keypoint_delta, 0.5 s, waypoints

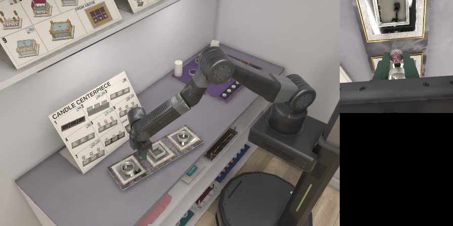R -129 1041 840, 0 100 0, 59 0 -80, 23. Base. Camera 1107, 0 68 73, 100 1 0

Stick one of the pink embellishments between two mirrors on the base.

R501530501505500491493500507 B500500500
